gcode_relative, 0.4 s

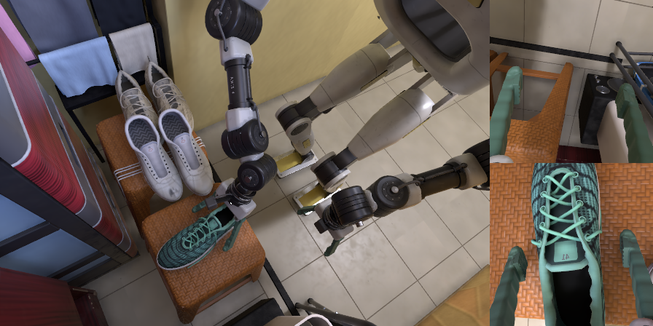R 566 86 171, 49 9 -87, 17 -99 -1, 124. L 305 241 158, 0 0 -100, 0 100 0, 124. Camera 692 257 1064, -31 -30 -90, -85 51 12

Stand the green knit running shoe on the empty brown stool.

T1 G91 G1 X-12.6 Y-2.2 Z22.2 A0.0 B-0.5 C0.0 S123.5
